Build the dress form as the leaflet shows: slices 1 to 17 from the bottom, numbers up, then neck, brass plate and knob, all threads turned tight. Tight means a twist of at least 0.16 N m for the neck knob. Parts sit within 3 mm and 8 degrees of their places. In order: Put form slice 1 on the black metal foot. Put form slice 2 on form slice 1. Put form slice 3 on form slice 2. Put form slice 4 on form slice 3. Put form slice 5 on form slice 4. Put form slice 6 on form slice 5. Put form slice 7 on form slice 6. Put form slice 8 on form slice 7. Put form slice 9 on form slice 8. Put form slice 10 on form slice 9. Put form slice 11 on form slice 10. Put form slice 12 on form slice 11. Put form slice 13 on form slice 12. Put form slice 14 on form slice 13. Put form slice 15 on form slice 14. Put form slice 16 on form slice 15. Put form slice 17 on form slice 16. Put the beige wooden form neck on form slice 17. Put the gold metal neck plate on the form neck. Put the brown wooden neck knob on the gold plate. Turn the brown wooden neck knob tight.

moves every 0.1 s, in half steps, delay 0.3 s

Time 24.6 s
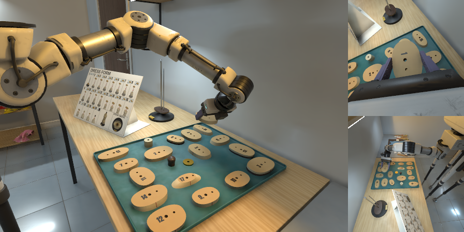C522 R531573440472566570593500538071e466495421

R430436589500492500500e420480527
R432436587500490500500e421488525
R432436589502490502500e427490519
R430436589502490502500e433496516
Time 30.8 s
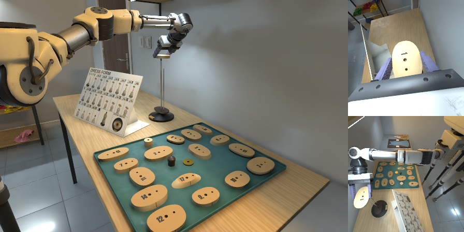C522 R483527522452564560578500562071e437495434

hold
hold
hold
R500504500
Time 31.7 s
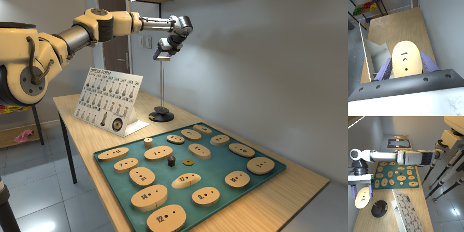C522 R483530522452564560578500562071e437496434

hold
hold
R498502500
R496496500
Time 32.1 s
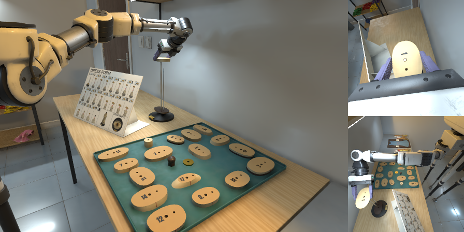C522 R483531522452563561578499562071e437496434

hold
hold
R500502500
R500506500
R500508500
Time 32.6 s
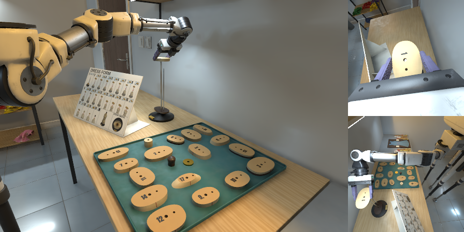C522 R482530522452564560578500562071e436496434

R500510500
hold
hold
R502502500
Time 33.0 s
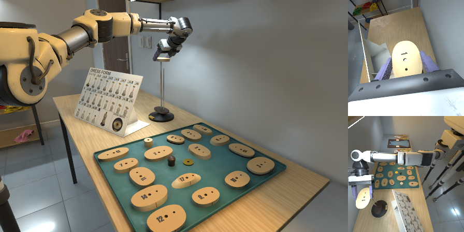C522 R482531522452563561578499562071e436496435

R502496498
Re504492498
R500498500
R500502500
R500506500
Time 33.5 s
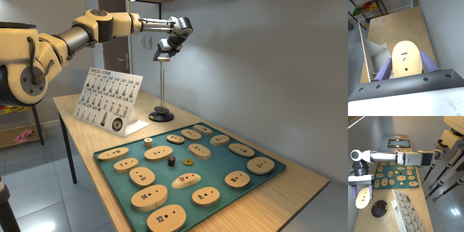C522 R482530522452564560578500562071e437496434

R500508500
R500510500
hold
hold
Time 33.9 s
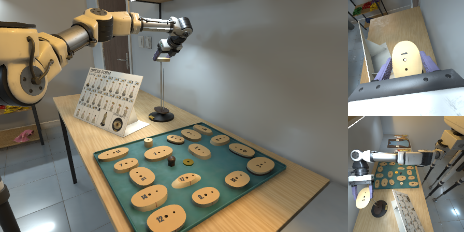C522 R482531522452563561578500562071e436496434

R500502502
R500496502
hold
hold
R500502500
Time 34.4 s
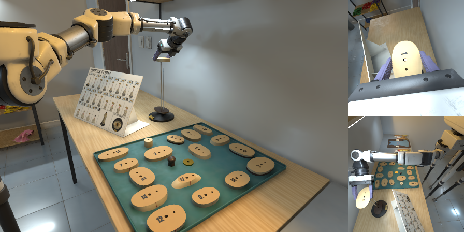C522 R482531522452564560578500562071e437496434

R500506500
R500508500
R498508500
hold
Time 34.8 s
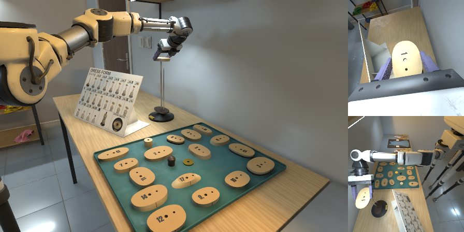C522 R483531522452564560578500562071e437496434

R500502500
hold
hold
R500512500
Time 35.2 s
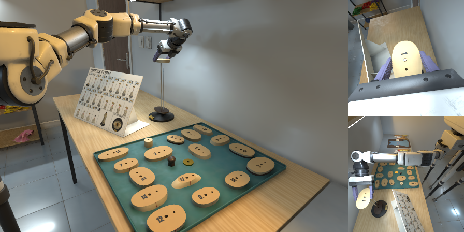C522 R482532522452564560578500562071e436496434

R500522498
R500530498
R500530500
R500526500
R500520500
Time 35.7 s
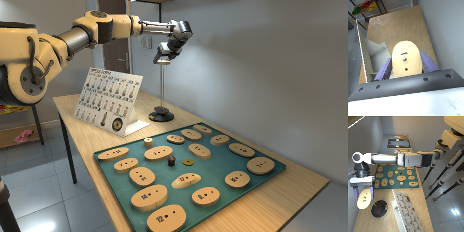C522 R482536522452564561578500562071e436498435

R500516500
R500514500
R500510498
Re502494498
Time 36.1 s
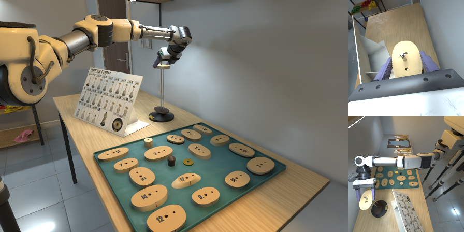C522 R482541522452564560578500562071e435500436

hold
R500498500
R500500500
R500512500
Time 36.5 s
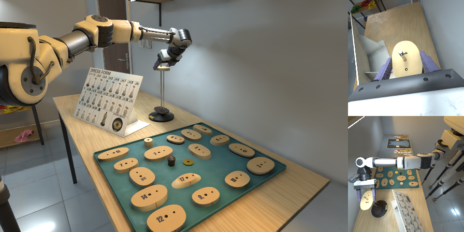C522 R482542522452564561578500562071e435500436

R500528500
R500552500
R500572498
R500594498
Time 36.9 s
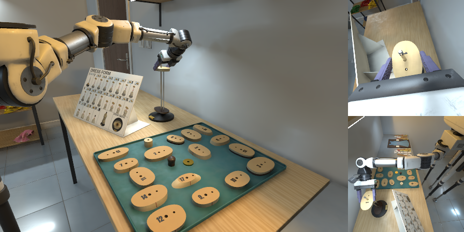C522 R482545522452564560578500562071e435502436

R500610500e505550508
R500618500e508556505
R500618498e514560505
R500614498
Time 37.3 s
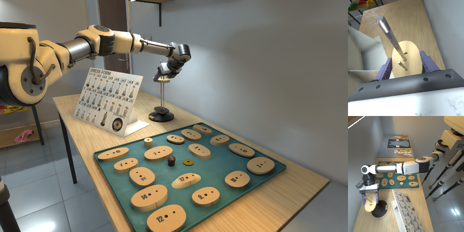C522 R482564522452563561578500562071e436511438

R500604498
R500584498
R500562498
R500540498
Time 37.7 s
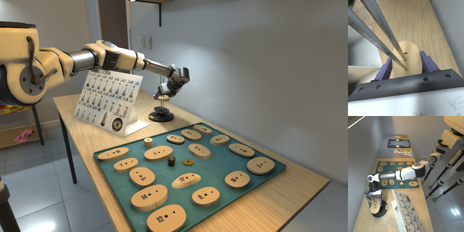C522 R482588522452563561578500562071e439524439

R500526498
R500512498
hold
hold
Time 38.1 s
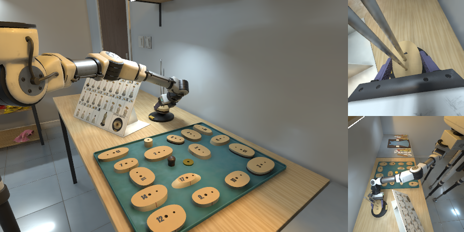C522 R482598522452563561578500562071e440531438

R500502498498500500517
hold
hold
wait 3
R504496496
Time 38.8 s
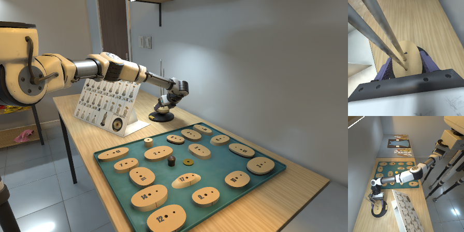C522 R482599522452563561578499562078e440531438

R511494487
R522492470500498500500e508488497
R535486448498496498500e510480497
R539482421496490498500e514480497
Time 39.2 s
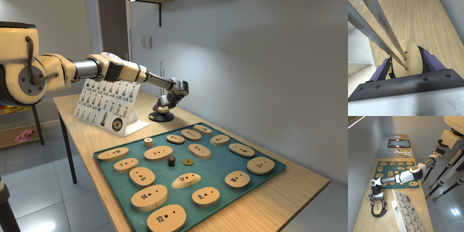C522 R483599521452564560578500562088e441531438

R535480399494480496500e512480495
R526480382493468492500e510484497
R514478371491458489500e500490500
R501482364489450489500
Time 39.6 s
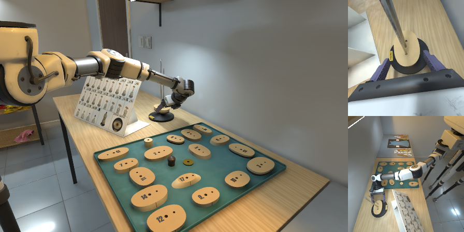C522 R490596508450565557575500566088e443526437

R495486362489446489500e506462498
R495494370493444490500e517436491
R494496384495442492500e521444491
R497506396498442498500e525468488
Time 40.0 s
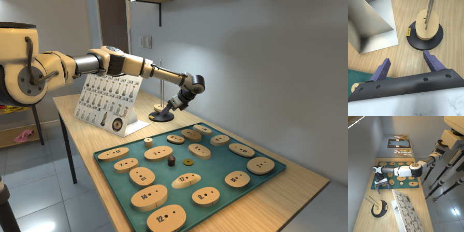C522 R493592480442573535551499586088e443522437

R502514404498438504500e529498490
R506522405499436510500e530524492
R508524409497436512500e531518490
R510526415497440514500e527524490
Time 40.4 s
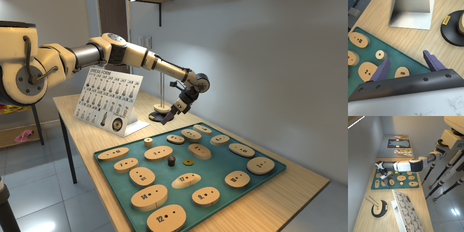C522 R492592456436576509512499599088e448515435

R513522423497444514500e516532495
R512520433495452512500e506534500
R511516447495462508500
R507512461494472506500
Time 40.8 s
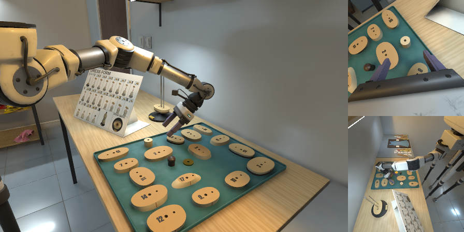C522 R494597436433570477467499594088e453520434

R504508476496482504500
R501504488498490502500
hold
hold
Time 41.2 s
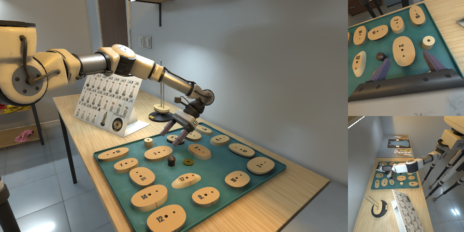C522 R496601426437565457444500583088e453525434

hold
R496506496502500498500
R487510491
R473518484
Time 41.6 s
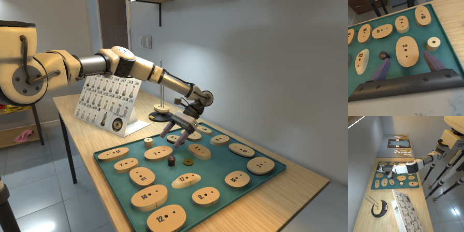C522 R496601425438564455441500581088e453526434

R462526476e473498512
R462534476
R471534480
R479528485
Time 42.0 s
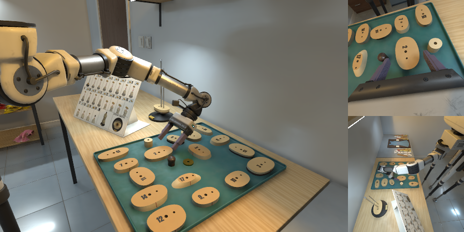C522 R492604422438565456441500581088e448525436

R489520493
R496512498
hold
hold
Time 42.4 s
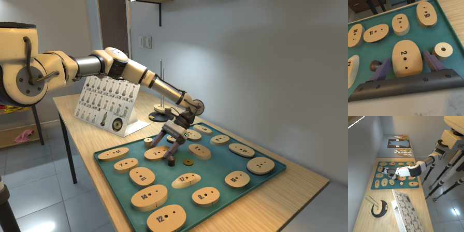C522 R487610419438565456441500581088e445528437

R500504500500500500483
hold
hold
hold
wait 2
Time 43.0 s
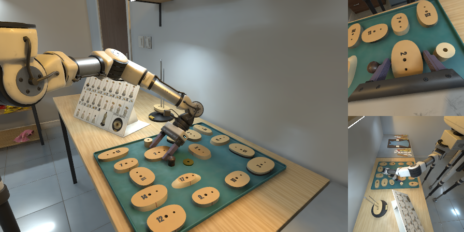C522 R486611419438565456441499581088e445528437

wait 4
R500492500
R500478502500502498500
R499456512502508498500
R498440524504516496500e494450500
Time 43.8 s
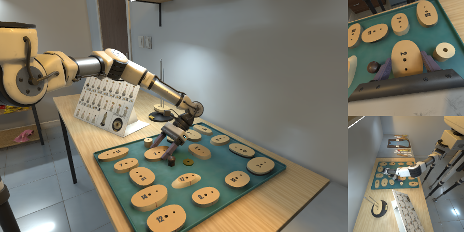C522 R486611418438565456441499581075e444528437

R497430542503526492500e496438498
R494426559505536488500e492432497
R491426575507548484500
R492426585507554482500
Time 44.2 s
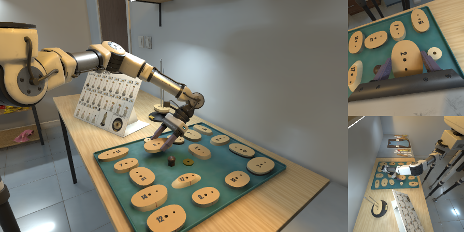C522 R486599424436568465451500587075e443518437

R494422593503558482500
R496418596501558486500e469434490
R500414598501556490500e475434486
R502410598502554494500e479442485
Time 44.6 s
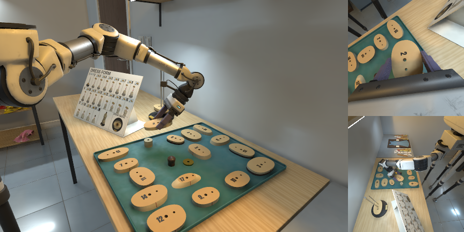C522 R484582441437578492488500599075e437504436

R504408596500550498500e485452485
R506406596500546502500e493458484
R508404596502544506500e501462484
R510402594505542510500e507464482
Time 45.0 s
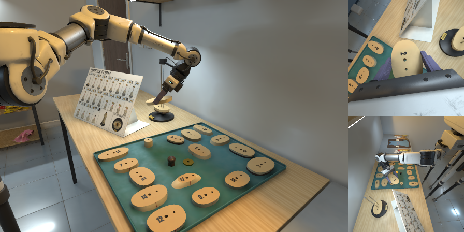C522 R484562462443581517528499596075e432491433

R512404595507540510500e511470481
R510408598509538509500e511474483
R509414600511538511500e508494495
R509424602511534511500e508508501
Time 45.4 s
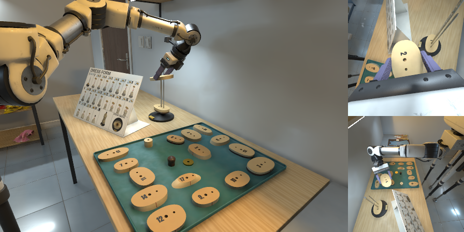C522 R486541483447577536556500583075e434484430

R505448600511528509500e514512503
R498468596513522509500e515522509
R488490589511516509500e507534514
R481508577508510505500
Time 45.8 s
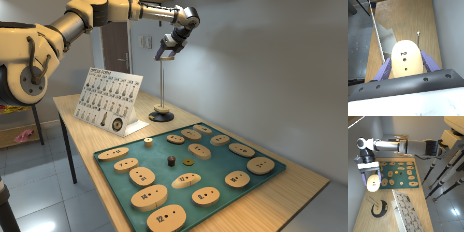C522 R487525504452570553574500567075e436484429

R482516555
R484516531502502500500
R491510513
hold
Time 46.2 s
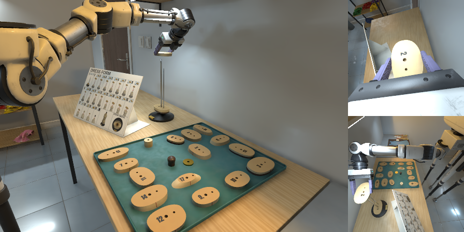C522 R484524520453564561579500561075e438490432

R502502500
hold
R500502500
R500508500
R502514500
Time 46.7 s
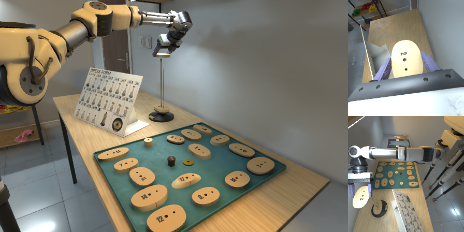C522 R483525522454564561579499561075e437491432

R502518500
R500520500
R498518500
R500516500
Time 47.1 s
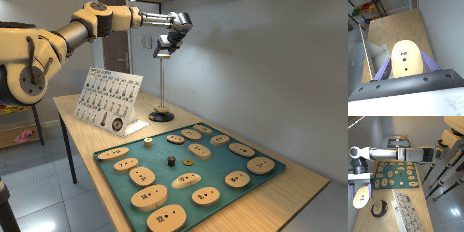C522 R483527522454564561579499561075e437492433

R500512500
R500510500
hold
hold
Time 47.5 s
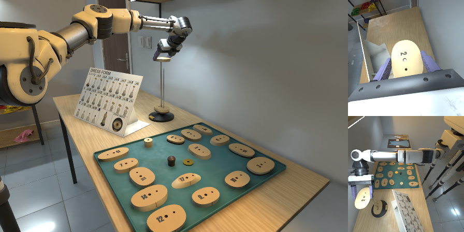C522 R483531522454564561579499561075e436494433

hold
R500512498
R500528498
R500542500
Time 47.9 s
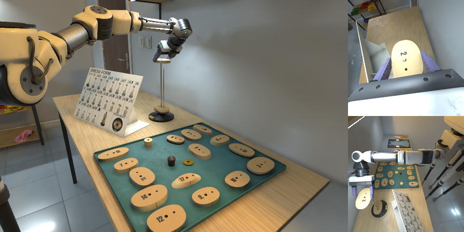C522 R483532522454564561579499561075e436494434

R500552500e498516506
R500560500e498520506
R500570498e501528510
R500590498e499540512
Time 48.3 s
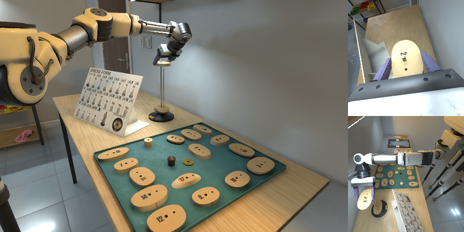C522 R483539522453564561579499561075e436497435

R500608500e503550512
R500620500e507560512
R500622498e509564509
R500616498e512560505
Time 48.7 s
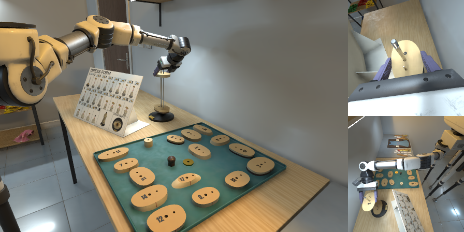C522 R483556522454564561579499561075e436505437

R500608498
R500588498
R500566498
R500544498
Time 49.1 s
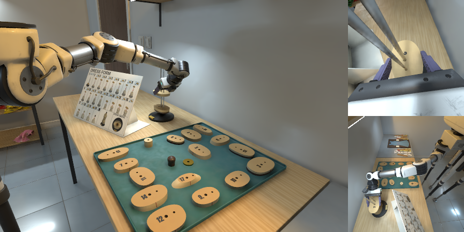C522 R483581522454564562579499561075e438519439

R500526498
R500512498
R500506498
hold
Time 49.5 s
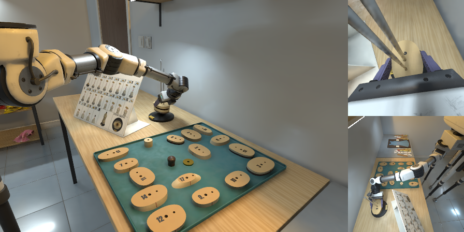C522 R483595522453563562579499561075e440526438

hold
R500506498498500500517
hold
hold
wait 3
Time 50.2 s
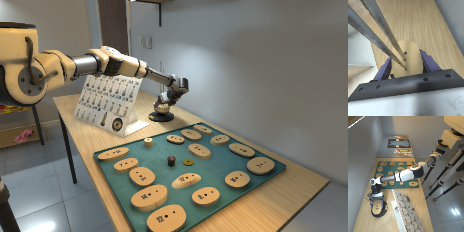C522 R483595522453563562579499561081e440526438

R504496496
R511494485
R526492466
R541488447498496498500
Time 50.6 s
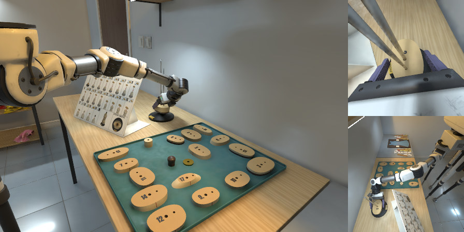C522 R483596522453564561579500561092e440526438

R555486426496490494490
R566486407491482493500
R573488395487474489500
R577492387485466485500
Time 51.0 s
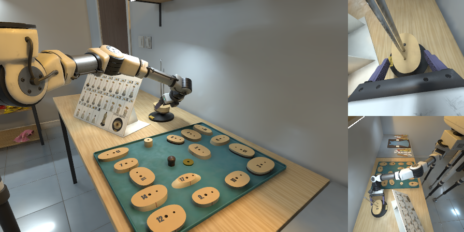C522 R490594513453565560578499562092e443524437

R579492385485460481500
R581494384485458479500e566494470
R583496386484456477500e566494468
R585496386486454477500e554506466
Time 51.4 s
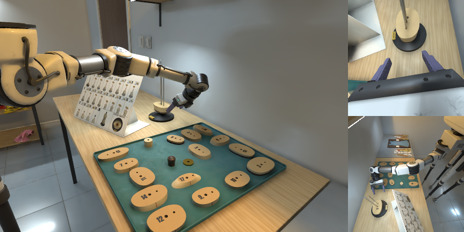C522 R506591490449575543563498577082e455526433

R587502386488454475500e548516471
R591500390492454474500e542508469
R591502392494452474500
R593506394496450474500
